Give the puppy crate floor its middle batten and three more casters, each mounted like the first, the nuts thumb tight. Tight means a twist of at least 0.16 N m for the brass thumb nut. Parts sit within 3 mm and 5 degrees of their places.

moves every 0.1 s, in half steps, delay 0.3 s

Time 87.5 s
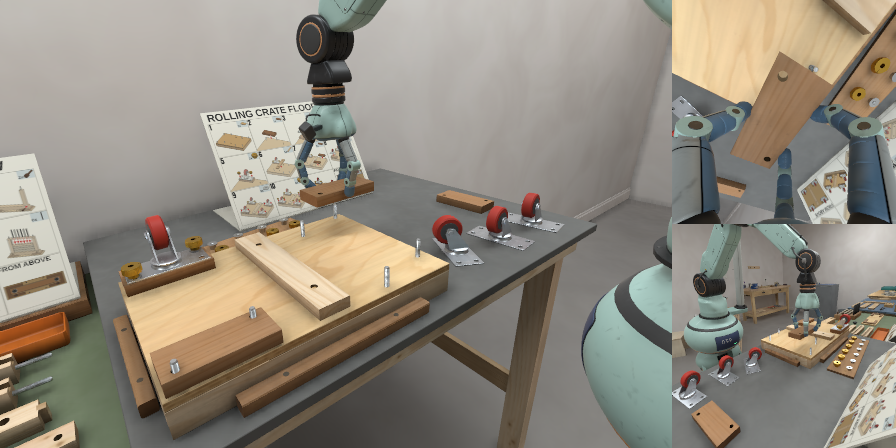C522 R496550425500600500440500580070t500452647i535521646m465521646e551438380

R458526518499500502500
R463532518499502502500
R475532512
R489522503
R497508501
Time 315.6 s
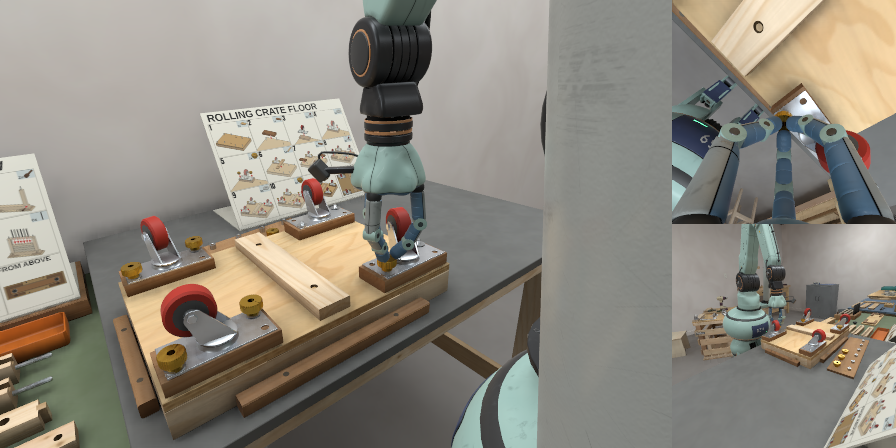C522 R516558368499600499572501570007t500488647i510506646m490506646e533418333

R500508500500620500500m495502502
R500508500501620498500
R500508500500620500500t500502500
R500508500500612500500t500505498i505504503m495501503
R501508498498568499500
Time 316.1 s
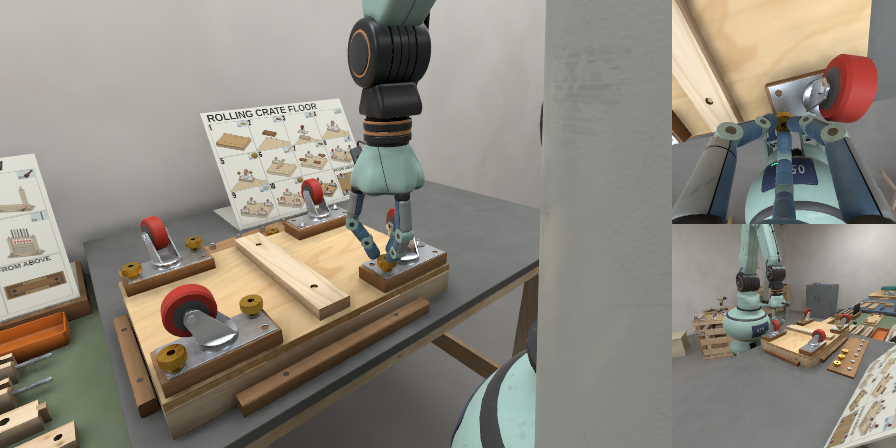C522 R515558368500600500594500466013t500482648i511507646m489507646e533418333

R501508498498526499500
hold
hold
R500500500
R502494501502492501500
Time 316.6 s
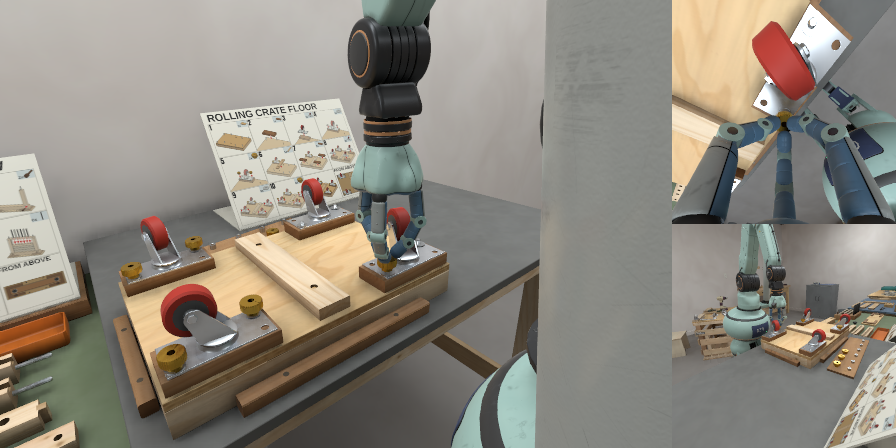C522 R515558368500600499563499423010t500487647i511506646m489507646e533418333

R502492501502450501500m496501502
R500490500500408500500i499498499m501499499
R500494500500388500500i497497498m504499498
R500498500500382500500i496497498
R500500500500384500500i497498499
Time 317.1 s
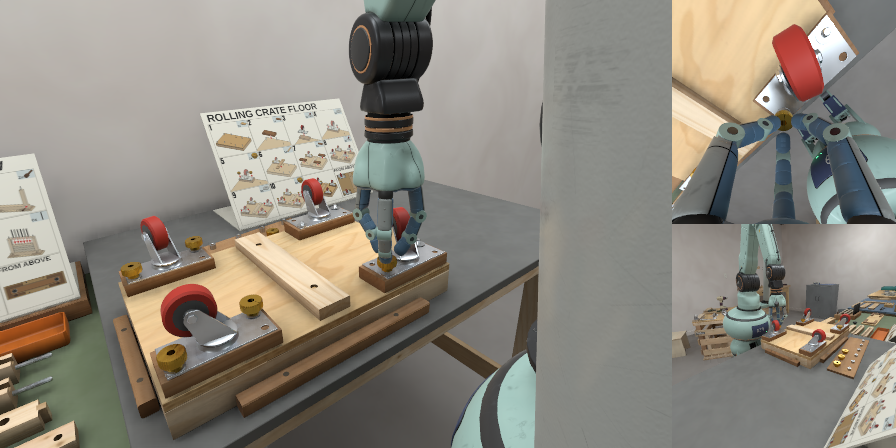C522 R516557368500600500581500442016t500487647i515510649m484508649e533418332

R500500500500382500500
R500500500500382500500
R500500500499380502500
R500500500499384502500
R500500500500384500500
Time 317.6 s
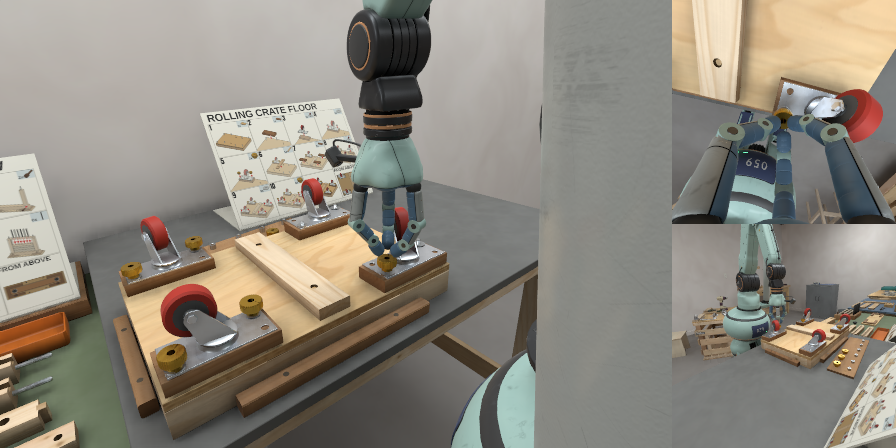C522 R516556368500600500582500557010t500487647i511507647m488507647e534417331

R500500500500384500500
R500502500500384500500
R500502500500382500500
R500500500500382500500
R500500500500384500500
